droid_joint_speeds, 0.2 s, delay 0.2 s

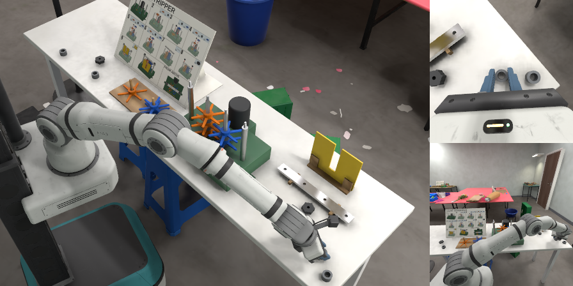R joints 58 64 54 32 40 120, 560 -648 24, 52 -18 -84, -33 -94 0, 26. Torso joints 431. Base. Camera -46 -1087 1252, 33 57 -75, 87 -49 1

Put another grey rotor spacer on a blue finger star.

[-0.03, -0.64, 0.73, 0.05, -0.09, -0.04, 0.85, 0.000, 0.000, 0.000, 0.00]
